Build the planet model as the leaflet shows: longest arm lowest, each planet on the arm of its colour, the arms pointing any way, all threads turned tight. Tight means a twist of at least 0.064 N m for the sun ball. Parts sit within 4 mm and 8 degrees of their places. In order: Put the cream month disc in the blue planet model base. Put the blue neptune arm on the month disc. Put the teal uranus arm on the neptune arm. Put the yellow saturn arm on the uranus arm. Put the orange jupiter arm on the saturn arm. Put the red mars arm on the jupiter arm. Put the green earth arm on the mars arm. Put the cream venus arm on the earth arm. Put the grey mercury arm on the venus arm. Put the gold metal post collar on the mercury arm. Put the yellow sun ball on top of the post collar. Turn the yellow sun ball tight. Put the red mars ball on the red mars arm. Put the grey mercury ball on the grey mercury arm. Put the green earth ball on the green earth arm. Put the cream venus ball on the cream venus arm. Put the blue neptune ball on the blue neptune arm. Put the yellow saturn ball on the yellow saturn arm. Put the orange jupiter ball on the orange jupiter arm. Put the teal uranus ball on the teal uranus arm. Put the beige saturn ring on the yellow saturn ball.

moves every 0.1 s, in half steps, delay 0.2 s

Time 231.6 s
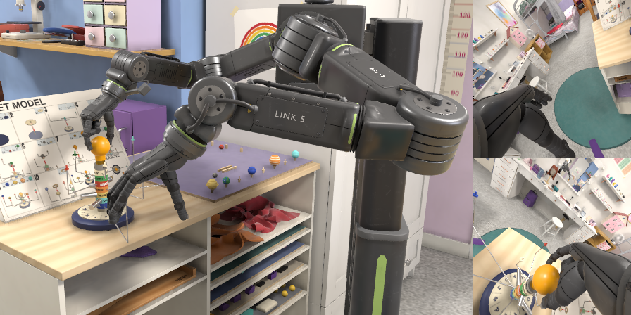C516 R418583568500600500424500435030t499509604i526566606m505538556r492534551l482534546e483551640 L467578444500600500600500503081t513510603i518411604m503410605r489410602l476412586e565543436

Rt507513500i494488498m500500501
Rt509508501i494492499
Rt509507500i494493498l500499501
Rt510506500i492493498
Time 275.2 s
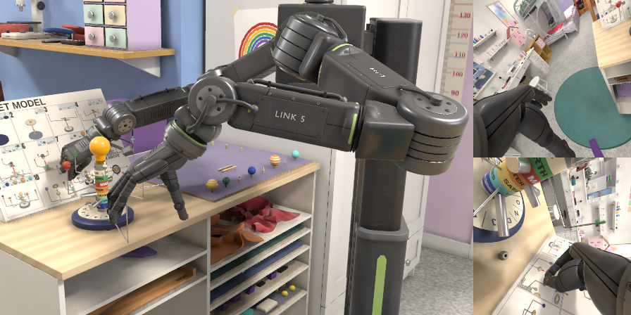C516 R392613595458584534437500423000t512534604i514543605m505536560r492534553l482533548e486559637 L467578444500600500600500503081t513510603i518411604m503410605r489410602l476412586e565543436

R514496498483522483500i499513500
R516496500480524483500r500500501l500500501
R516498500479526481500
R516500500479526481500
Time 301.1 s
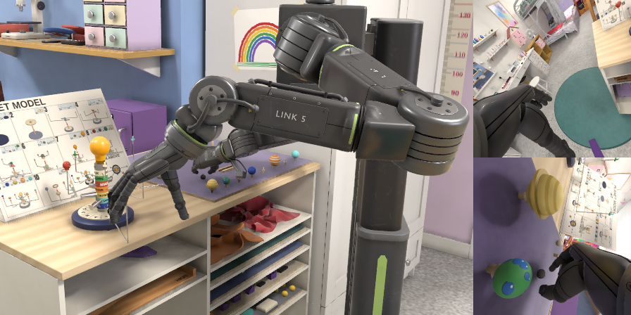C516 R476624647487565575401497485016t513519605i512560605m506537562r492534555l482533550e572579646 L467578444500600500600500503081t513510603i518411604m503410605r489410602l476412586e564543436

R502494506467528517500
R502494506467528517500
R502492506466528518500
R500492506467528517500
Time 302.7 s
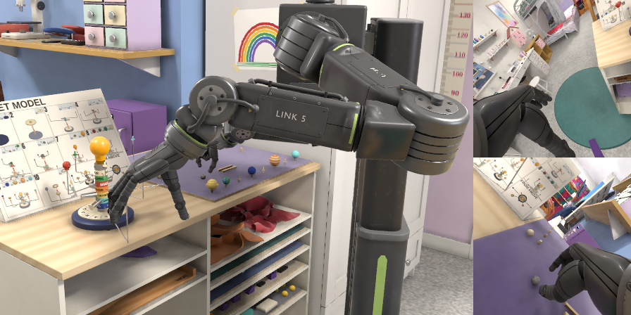C516 R477621648485597518422478558016t513519605i512560605m506537562r492534555l482533550e577584631 L467578444500600500600500503081t513510603i518411604m503410605r489410602l476412586e564543436

R502496506466530518500
R502496506466530518500
R504496507467530517500
R505496506467528517500
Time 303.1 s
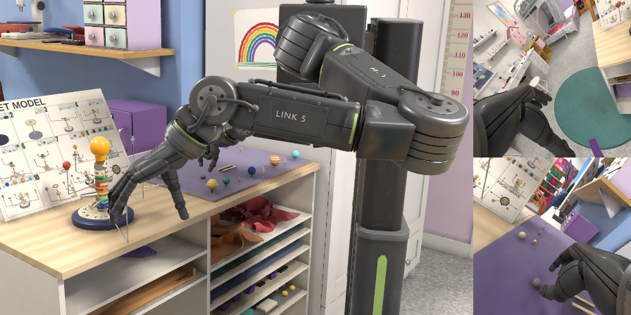C516 R477620648477597502434483573016t513519605i512560605m506537562r492534555l482533550e578585626 L467578444500600500600500503081t513510603i518411604m503410605r489410602l476412586e564543436

R505498506469526516500
R504498505472522513500
R503498503478518511500
R503498503485514507500
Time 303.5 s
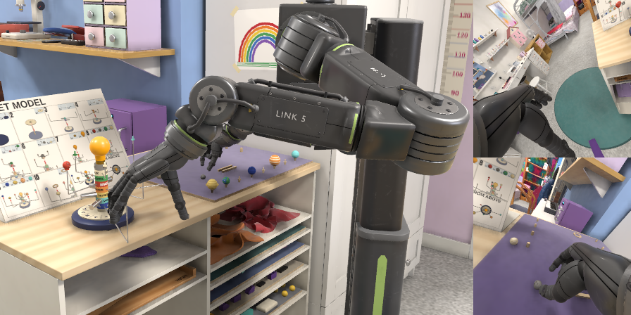C516 R478619648467594488448493585016t513519605i512560605m506537562r492534555l482533550e579587621 L467578444500600500600500503081t513510603i518411604m503410605r489410602l476412586e564543436

R501500502491508505500
hold
hold
hold
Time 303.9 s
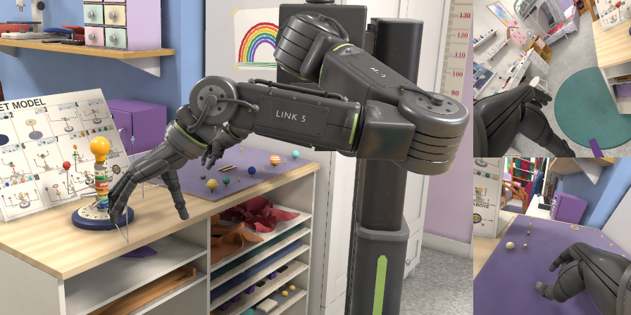C516 R478619649461590482456499590016t513519605i512560605m506537562r492534555l482533550e579587618 L467578444500600500600500503081t513510603i518411604m503410605r489410602l476412586e564543436

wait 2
R500500497
R500500494
hold
R500500497
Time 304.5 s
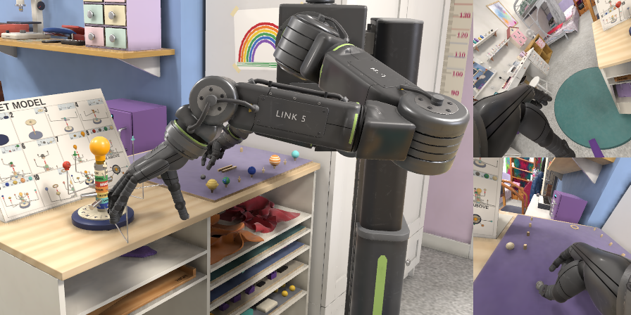C516 R478619648461590481456500590016t513519605i512560605m506537562r492534555l482533550e579587618 L467578444500600500600500503081t513510603i518411604m503410605r489410602l476412586e564543436

hold
hold
R496510501e499498511
R493522498e497498515
R490534498e496500514
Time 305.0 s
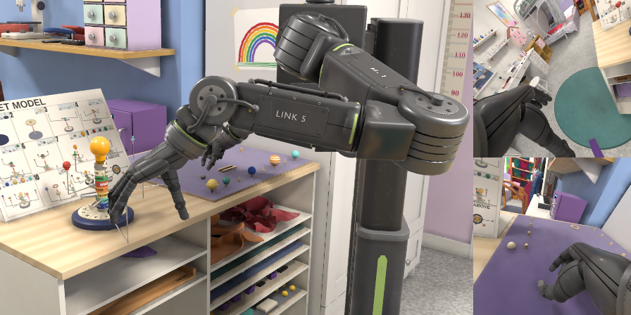C516 R478619647461590481456500590016t513519605i512560605m506537562r492534555l482533550e579588617 L467578444500600500600500503081t513510603i518411604m503410605r489410602l476412586e564543436

R490540498t500504500i500498500e494500515
R492536499t500506500i500496500e495500509
R496528501t500506500i500496500e497500505
R498518501t500505500i500495500
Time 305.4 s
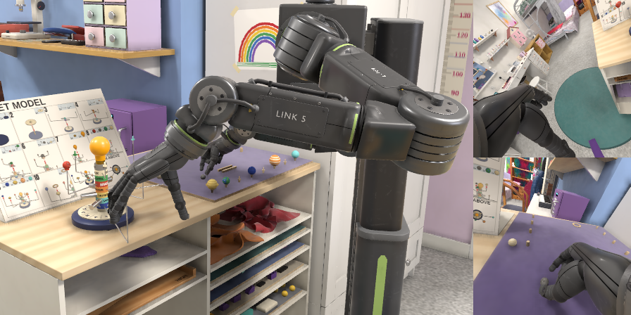C516 R476623647461590481456500590016t513520605i512559605m506537562r492534555l482533550e578588619 L467578444500600500600500503081t513510603i518411604m503410605r489410602l476412586e564543436

Rt500505500i500495500
Rt500505500i501495500
Rt500505500i501495500
Rt500502499i500499500
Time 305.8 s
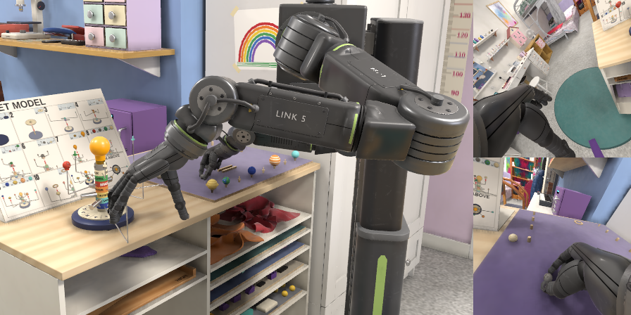C516 R476627647460590481456500590007t513526605i513554605m506537562r492534555l482533550e578587620 L467578444500600500600500503081t513510603i518411604m503410605r489410602l476412586e564543436

Rt500506498i501495499l500500499
Rt500511496i501491497m500500497r500500498l500500498
Rt501514496i502488496l501500498
R498502501r500500497l501500498
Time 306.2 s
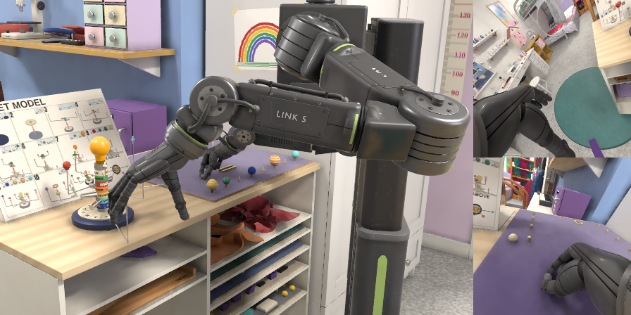C516 R476627647461590481456500590006t513527605i513552606m506537562r492534555l482533550e578587620 L468578444500600500600500503081t513510603i518411604m503410605r489410602l476412586e564543436

Rt501514496m500500497l501501498
R498496501r500500498
R498486501m500500497r500500498l500500498
R493472495500496500500t500511497i501490497m500500497r500500498l500500498
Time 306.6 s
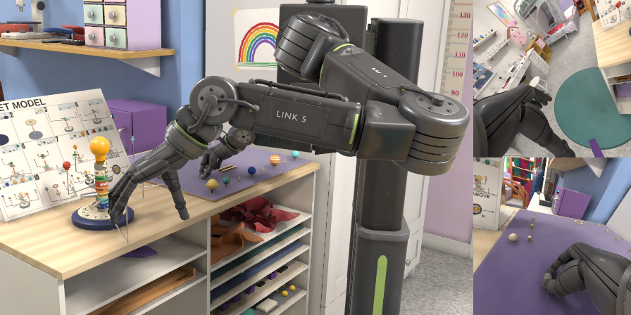C516 R476627647461590481456500590003t513528605i513551605m506537558r492534552l483533547e578588620 L468578444500600500600500503081t513510603i518411604m503410605r489410602l476412586e564543436

R483456483500486500500t500507498i501494498r500500498
R466446463500476500500t500506498i500495498r499501498
R447442440500466500500r499501499l500501499
R430440423500458500500t501507498i501493498
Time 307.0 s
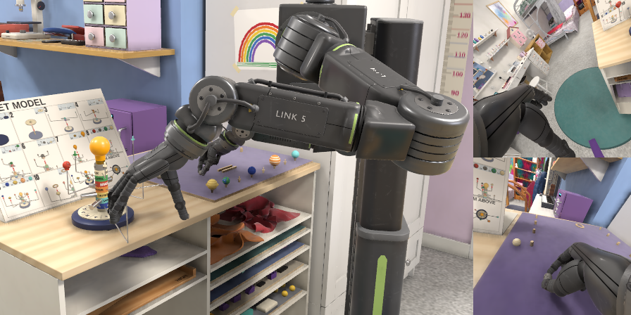C516 R473621644462590479451499587004t513528605i513552605m506537555r492534549l482534545e577587623 L467578444500600500600500503081t513510603i518411604m503410605r489410602l476412586e564543436

R422442411498456501500t501508498i501491498r500501500e425512550
R420442405497454500500t501509497i502490497m500500499r500501499e412512548
R422440404497454500500t501511497i502489497l500500499
R422438404498452501500t501512496i502488496m500501498
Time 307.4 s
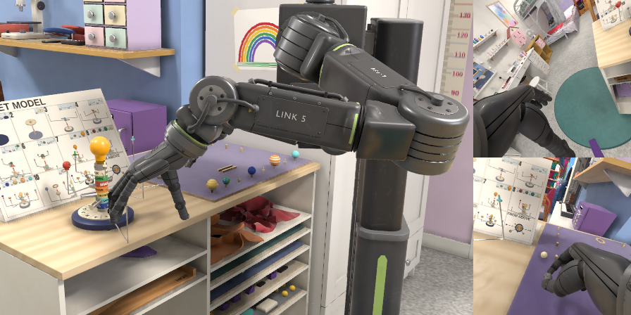C516 R463613633467590472435499576004t513528605i513552605m506537555r492535549l482535544e569589628 L467578444500600500600500503081t513510603i518411604m503410605r489410602l476412586e564543436

R420436405498454501500r500501499
R420436405498454501500t501512496
R419436406498456501500r500501499e370490523
R416438406498456501500e364470541
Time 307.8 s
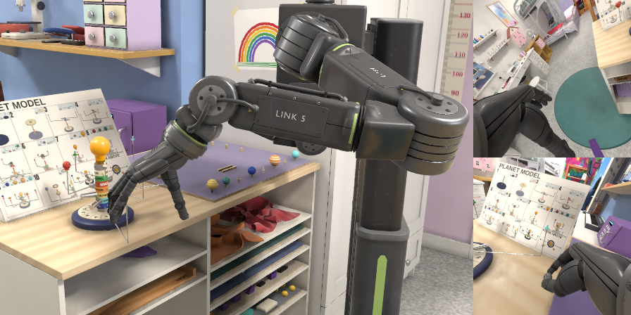C516 R450603617475590464418500557004t513529605i513552605m506538553r492536548l482535543e553591634 L467578444500600500600500503081t513510603i518411604m503410605r489410602l476412586e564543436

R413440406498456501500e358450554
R413446409498456501500e355434554
R413450409499456498500e357424544
R419458416499460498500e368422530
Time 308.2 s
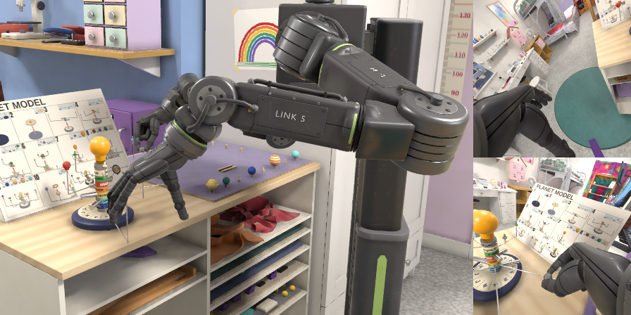C516 R436593601484590459406499535004t513529605i513552605m506538553r492536547l482535543e531588639 L467578444500600500600500504081t513510603i518411604m503410605r489410602l476412586e564543436

R427466426499466498500e387428514
R443476441500474500500e417448497
R460482458498482501500
R475488474498488501500
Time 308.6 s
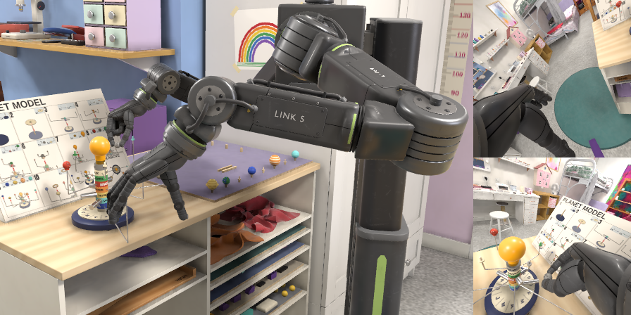C516 R422587586495590457401501512004t513529605i513552605m506538553r492536547l482535543e506574644 L467578444500600500600500503081t513510603i518411604m503410605r489410602l476412586e564543436

R488494486
Rt501508497i501491497l500501499
Rt501505498i501494498m500500501l501500500
Rm500499502r500499501l501500501
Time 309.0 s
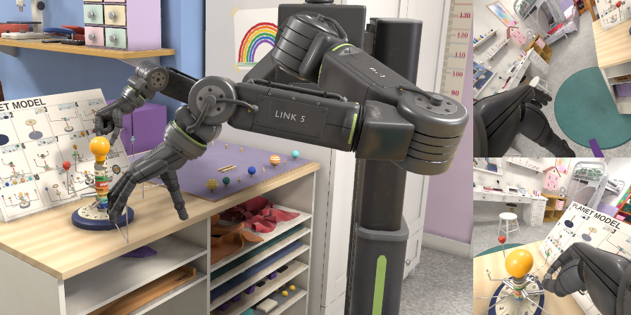C516 R419586583497590457400500507004t513529605i513552605m506538553r492536547l482535543e502572643 L467578444500600500600500503081t513510603i518411604m503410605r489410602l476412586e564543436

Rr500499502
Rt500506499m500499502l500499502
hold
R503498503
hold
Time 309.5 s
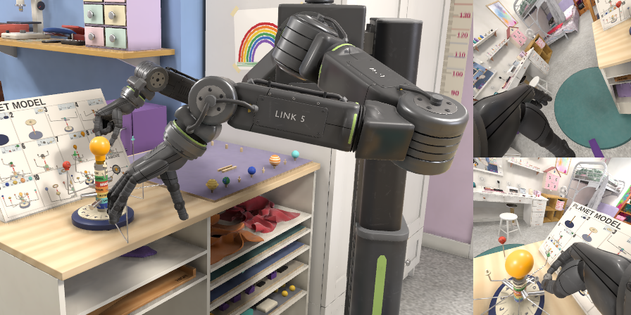C516 R419586582497590456400500507004t513528604i513551605m506537555r492535549l482535544e502572642 L467578444500600500600500504081t513510603i518411604m503410605r489410602l476412586e564543436

hold
R504498492
R503498482499500498500
R502498475
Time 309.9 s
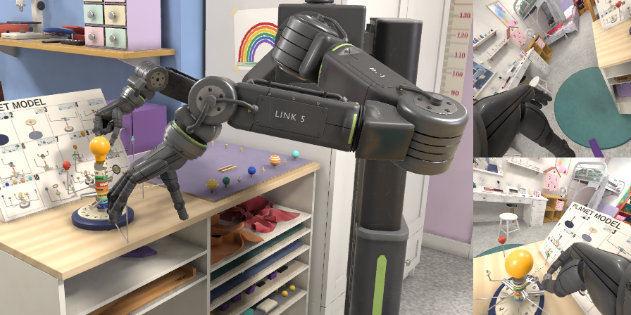C516 R419586583497590456400500507004t513528605i513551605m506537555r492535549l482534545e502572643 L467578444500600500600500503081t513510603i518411604m503410605r489410602l476412586e564543436

R501498476
R501500483497500500500
R501502492
R502504499
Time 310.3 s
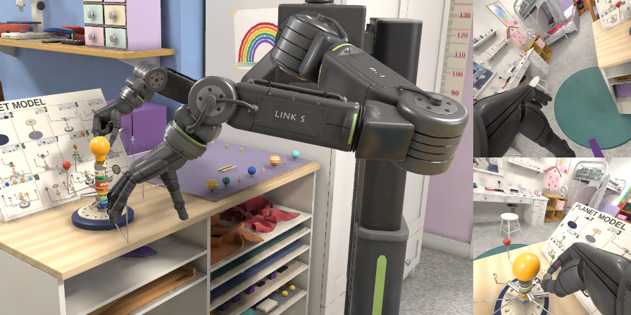C516 R419585579498590456400501507004t513528605i513551605m506537555r492535549l482534545e500572640 L467578444500600500600500503081t513510603i518411604m503410605r489410602l476412586e564543436

R501506502
R501508502
R503512500
R503514500
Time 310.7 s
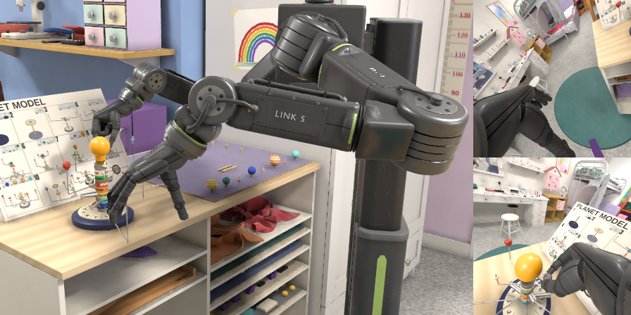C516 R419586578498589455400501507004t513528605i513551605m506537555r492535549l482534545e500573640 L467578444500600500600500503081t513510603i518411604m503410605r489410602l476412586e564543436

R504514502
hold
R503504503
hold
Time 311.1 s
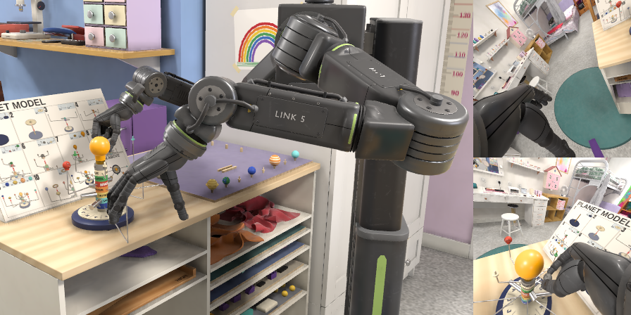C516 R419589578498589455400501507004t513528605i513551605m506537555r492535549l482534545e501574639 L467578444500600500600500503081t513510603i518411604m503410605r489410602l476412586e564543436

hold
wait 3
Rt500504499i500497499
Rt500501500i500499500
Rt500499500i500501500
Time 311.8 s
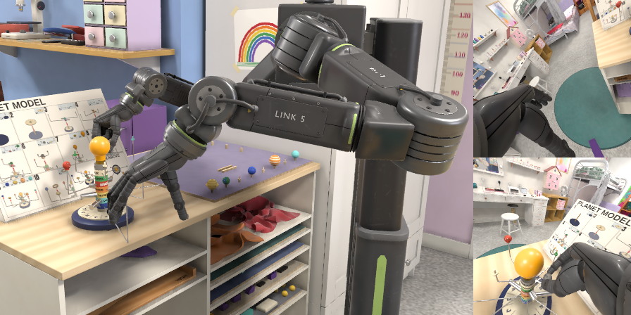C516 R419589578498589455400501507004t513528605i513552605m506537555r492535549l482534545e501574639 L467578444500600500600500503081t513510603i518411604m503410605r489410602l476412586e564543436

Rt500498500i500501500
Rt500498500i500502500
Rt500498500i500502500
Rt500497500m500500501r500500501
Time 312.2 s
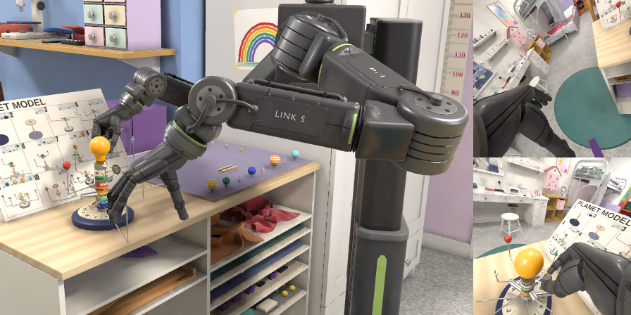C516 R419589578498589455400501507007t513526605i513553605m506537555r492535549l482534545e501574639 L467578444500600500600500503081t513510603i518411604m503410605r489410602l476412586e564543436

Rt500498500i499500500m500499503l500500501
R501494502t500497500i500503500m500498503r500500502l500500503
R501484502t500496500i500504500m500499503
R506472508499500498500r500500502e490484513
R512458524495502497500m500500502l500500501e495468538
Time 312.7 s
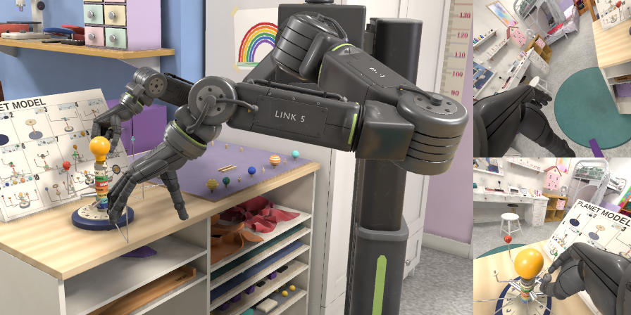C516 R419588578498589455400501507012t513522605i513557605m506535559r492535551l482534547e501574639 L467578444500600500600500503081t513510603i518411604m503410605r489410602l476412586e564543436

R524450548491502495500m499501503r500500502l500500501e511464559
R540448576486502496500e536468577
R558454597485502494500r500500502
R573458608488500495500
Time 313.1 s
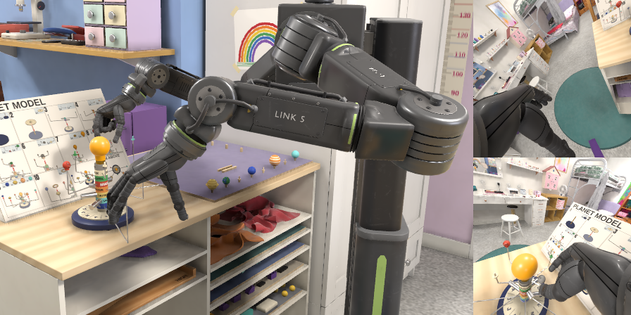C516 R421582582499588452400503508015t513520605i513559605m505536561r492535553l482534548e501570644 L467578444500600500600500503081t513510603i518411604m503410605r489410602l476412586e564543436

R583458608491500495500l501500501
R589458603r500499501
R595456595499500496500
R599454589503498497500l500499500
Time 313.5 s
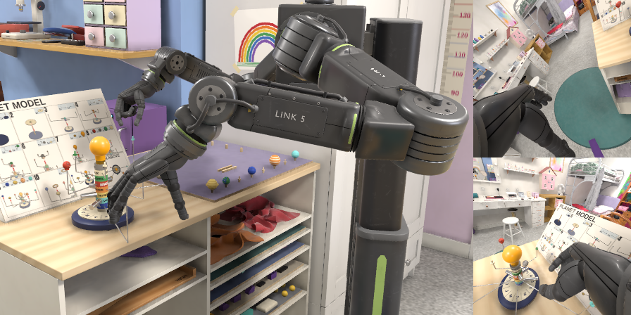C516 R432575599500584446401506509016t513520605i513559605m505536562r492535554l482534549e512565658 L467578444500600500600500503081t513510603i518411604m503410605r489410602l476412586e564543436

R603458588506496495500l500499500
R604464590508492494500
R597478588511488491500t500496500i500503500
R582502582509484489500
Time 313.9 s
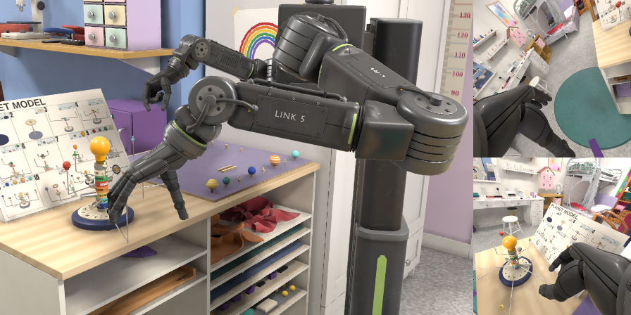C516 R448568613501585448401507508016t513520605i513559605m505536562r492534555l482533550e529555672 L467578444500600500600500503081t513510603i518411604m503410605r489410602l476412586e564543436

R566524572509480489500i500503500e566292536
R557552562508480491500e531276515
R554576554508486494500
R560598543507494499500
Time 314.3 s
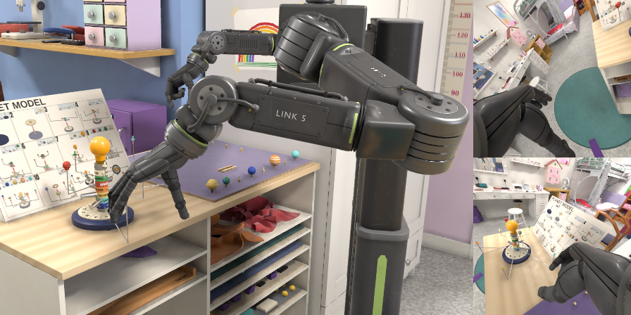C516 R462569627510587452401512500021t513516605i513562605m505536562r492534555l482533550e547531681 L467578444500600500600500503081t513510603i518411604m503410605r489410602l476412586e564543436

R568610531504502505500
R578612521505506509500
R581610510502510512500
R581600500502510512500
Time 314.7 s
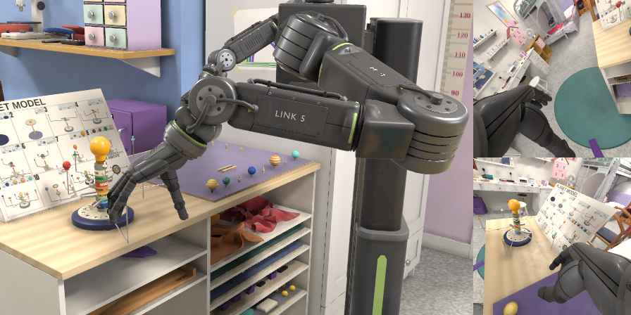C516 R473588634511589456401511498021t513516605i513563605m505536562r492534555l482533550e548507681 L467578444500600500600500504081t513510603i518411604m503410605r489410602l476412586e564542436

R572590492499508511500
R563582488501506510500
R559578487501506507500
R557576486501506507500
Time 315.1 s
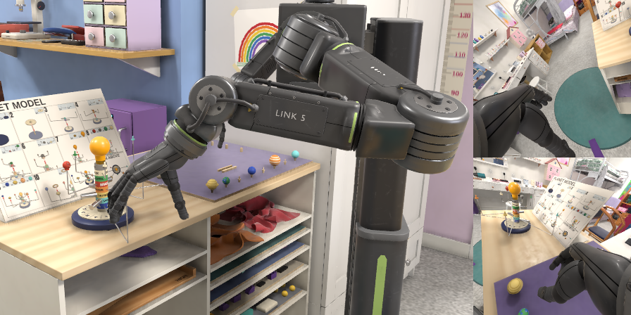C516 R483602634503590456400505503021t513516605i513563605m505536562r492534555l482533550e553511681 L467578444500600500600500503081t513510603i518411604m503410605r489410602l476412586e564542436

R548564488502506506500
R536548490501504504500
R525530495
hold
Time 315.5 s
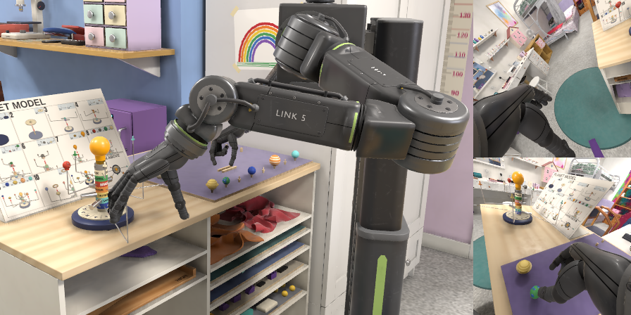C516 R491613632498590457400501507021t513516605i513563605m505536562r492534555l482533550e557521681 L467578444500600500600500503081t513510603i518411604m503410605r489410602l476412586e564542436

R507508499
hold
hold
hold
